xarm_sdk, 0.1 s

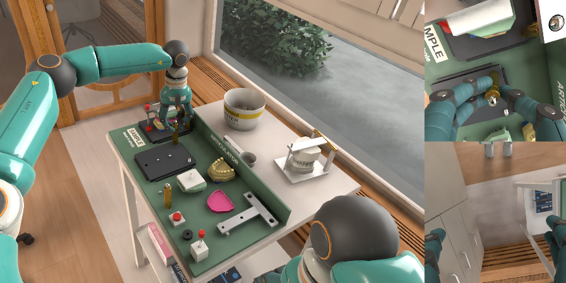R 436 -55 1080, 0 0 -100, 0 100 0, 126, tips 0 -75 146, 12 74 147, -12 74 147. L 484 582 959, 0 0 -100, 98 -20 0, 7, tips 0 12 145, 12 -12 146, -12 -12 146. Camera 238 -143 1553, 35 68 -65, 91 -40 7
right.set_servo_cartesian([435.9, -54.8, 1080.2, 180.0, 0.1, -180.0])
right.set_gripper_position(850)
right.move_thumb(0.0, -74.9, 145.6)
right.move_index(11.5, 73.6, 146.7)
right.move_middle(-11.5, 73.6, 146.7)
left.set_servo_cartesian([483.7, 582.3, 958.9, -179.8, 0.1, 78.6])
left.set_gripper_position(48)
left.move_thumb(0.0, 12.4, 145.1)
left.move_index(11.5, -11.7, 145.9)
left.move_middle(-11.5, -12.0, 146.0)

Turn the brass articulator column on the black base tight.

right.set_servo_cartesian([435.8, -54.7, 1080.7, 180.0, 0.1, -180.0])
left.set_servo_cartesian([482.9, 581.1, 957.9, -179.8, 0.1, 48.6])
left.set_gripper_position(0)
left.move_thumb(0.0, 0.8, 140.2)
left.move_index(11.5, -2.7, 142.2)
left.move_middle(-11.5, -4.0, 143.1)
